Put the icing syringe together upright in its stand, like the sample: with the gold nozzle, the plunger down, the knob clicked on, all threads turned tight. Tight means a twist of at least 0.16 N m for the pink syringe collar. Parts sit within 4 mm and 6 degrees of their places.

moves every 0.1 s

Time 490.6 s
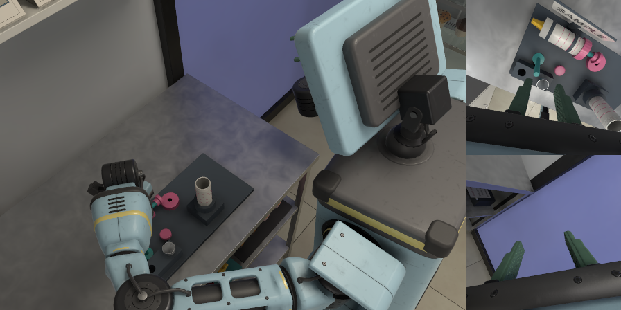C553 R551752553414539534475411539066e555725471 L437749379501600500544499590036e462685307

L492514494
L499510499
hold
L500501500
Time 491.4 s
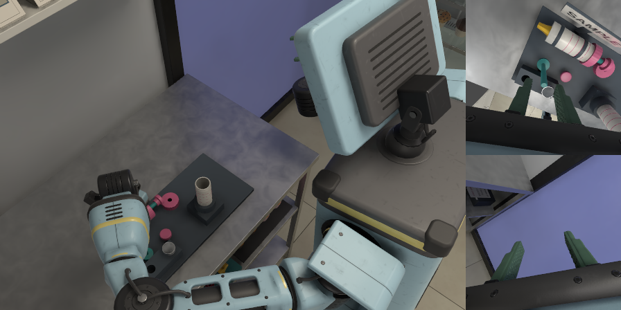C553 R551752553414539534475411539066e555725471 L436755377500600500544500590036e462687306

L502522500
L501522500
L500519500
L500514500
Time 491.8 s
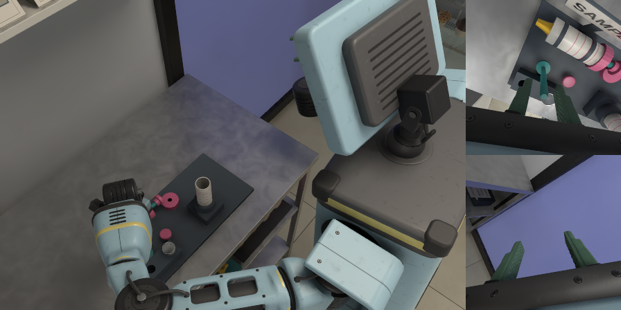C553 R551752553414539534475411539066e555726471 L436764377500600500544500590036e462690307

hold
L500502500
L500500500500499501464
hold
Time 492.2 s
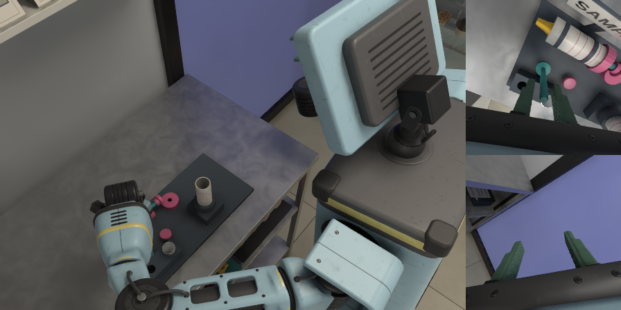C553 R551752553414539534475411539066e555725471 L436765377500600500543500590021e461691307

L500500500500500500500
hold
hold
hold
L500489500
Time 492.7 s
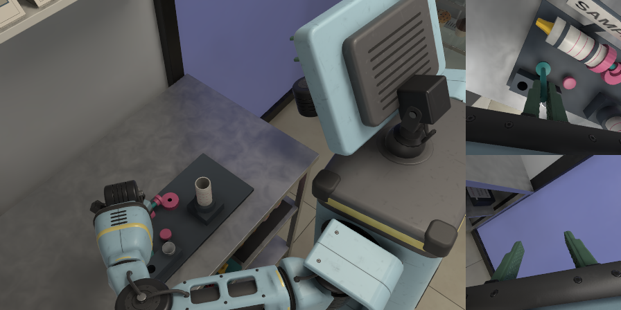C553 R551752553414539534475411539066e555725471 L436765377500600500544500590011e461691307

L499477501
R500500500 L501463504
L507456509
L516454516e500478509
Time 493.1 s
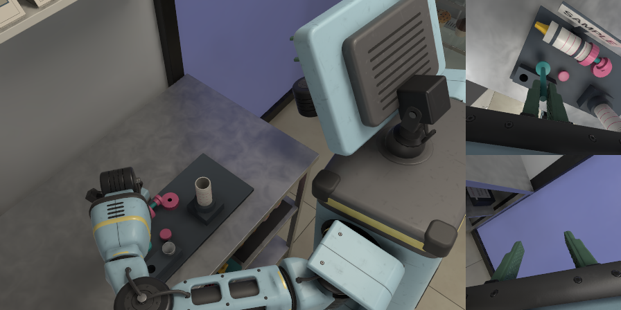C553 R551752553414539534475411539066e555726471 L437751379500600500543500590012e462686307

L524458523
L531466529
L536473532
L538477533
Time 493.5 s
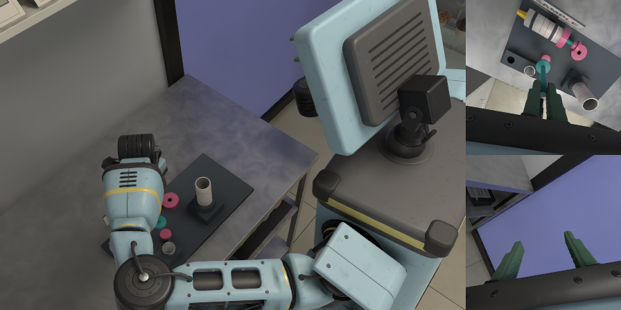C553 R551752553414539534475411539066e555726471 L450735391500600500543500590010e461678315

L538478533
L539479534e502483533
L539479534e505482534
L538481533e506485534
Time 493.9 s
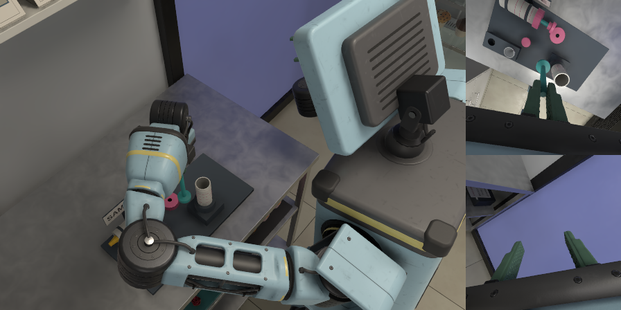C553 R551752553414539534475411539066e555726471 L466726406499600500543500590010e462671329

L534485530
L522501519500500499500
L509512508
L502512501
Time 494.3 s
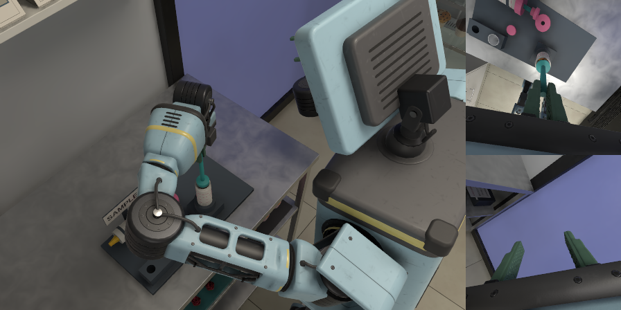C553 R551752553414539534475411539066e555726471 L477725415500600500543500590010e464670339

hold
L500500500
hold
hold
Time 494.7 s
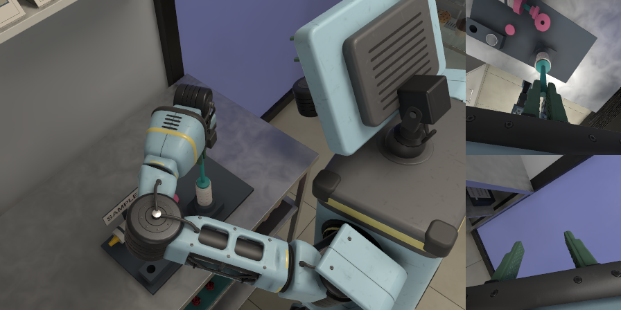C553 R551752553414539534475411539066e555725471 L477726414500600500543500590010e464670339

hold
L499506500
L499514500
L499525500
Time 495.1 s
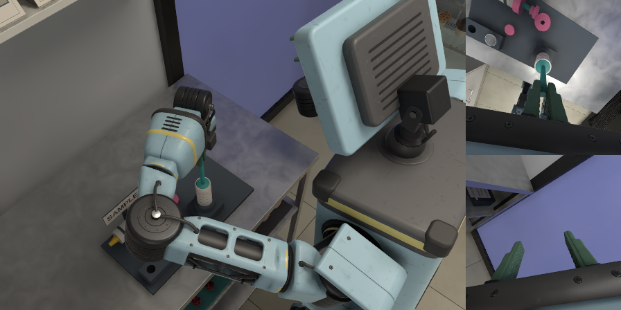C553 R551752553414539534475411539066e555726471 L476729414500600500543500590010e463672339

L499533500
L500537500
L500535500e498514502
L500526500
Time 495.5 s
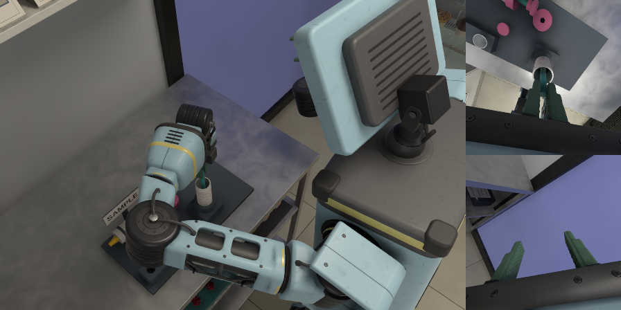C553 R551752553414539534475411539066e555726471 L476744414500600500543500590010e462679340

L500516500500500500525
L501508500
hold
L500500500
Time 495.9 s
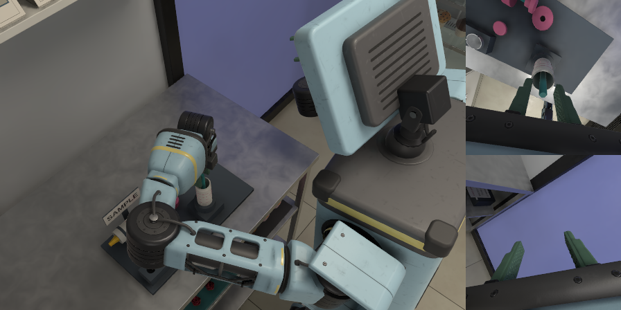C553 R551752553414539534475411539066e555725471 L476748414500600500543500590035e462681340

hold
hold
R505486484504497499500e500512491 L495505501500497500539
R509472470507494499500e502522484 L490510502500493500500
R508472468504495499500e505527482 L488512502500491500500
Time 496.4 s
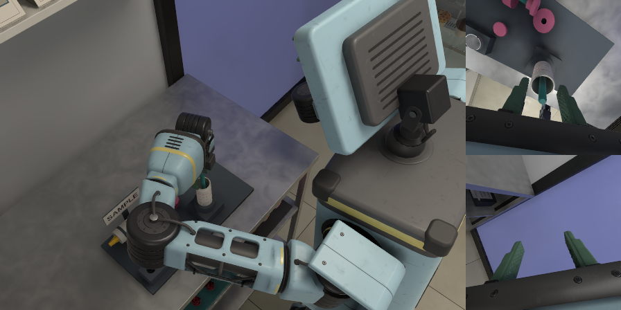C553 R553746547413538532473410533066e555730467 L474751415500600500539500592054e462682341

R503477474500498499500e517539481 L487511502501491500500
R501481477499500498500e527547481 L487514503500491500500
R499479472497501498500e532546483 L485516504500489500500
R497473464495503497500e538543486 L480520505500486500500
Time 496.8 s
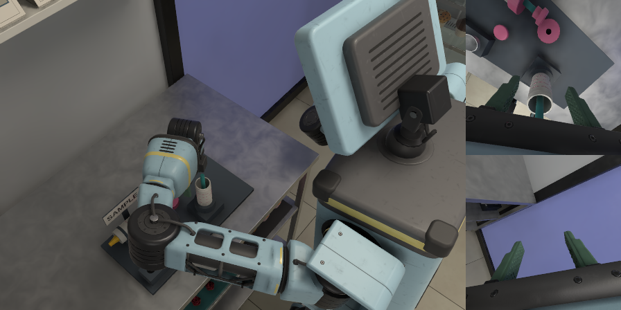C553 R554736536415542532470411535066e565748459 L468756416500600500525500597074e462685342

R494470458493505495500e546539493 L476524505500483500500
R491470456492505495500e553532504 L475524505500482500500
R489474456491506495500e559522518 L476524505500482500500
R487478457490506494500e562510532 L478524505500483500500
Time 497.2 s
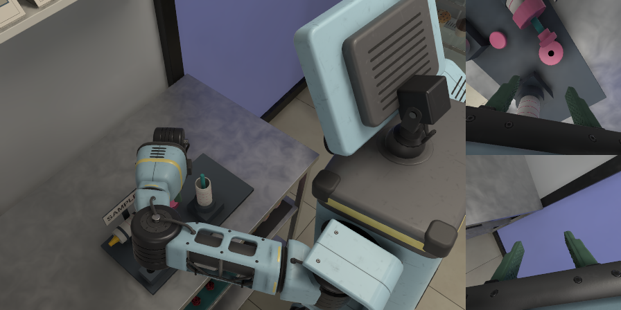C553 R550724517422552534466419547066e587762461 L457767418500600500499500600074e462692345

R486481457489505494500e561494546 L479523505500484500500
R485483457489505494500e553477554 L482522504501485501500
R484486456488505494500e541461558 L486523503501486501500
R482487453487505494500e524448558 L491520502500488500500
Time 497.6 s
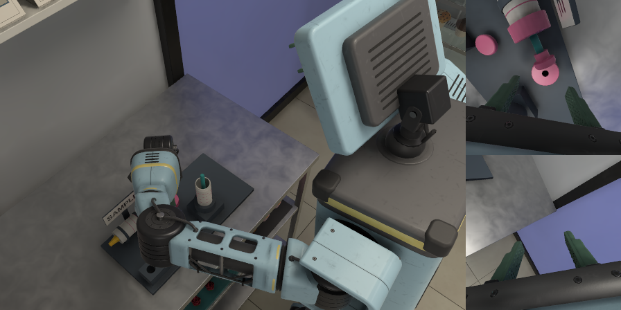C553 R544717498430565531463431562066e609753483 L450777420500600500476500597074e464698348

R480490450486505493500e505441552 L496517501500491500500
R478494450485504493500e487444538 L499510500500495500500
R477497450484504494500e473454524
R475502449484503495500e466466512 L500501500
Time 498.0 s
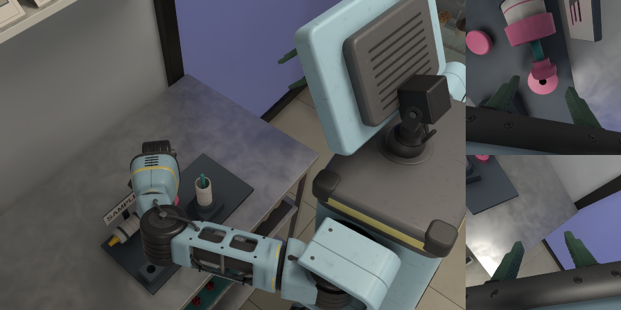C553 R534714477439577520463450578066e604730500 L448781420500600500467500594074e464701350

R472506449483502497500e466475504
R470510450483501499500e472483500
R470516452483500500500e480489498
R470521454484500502500e486498495
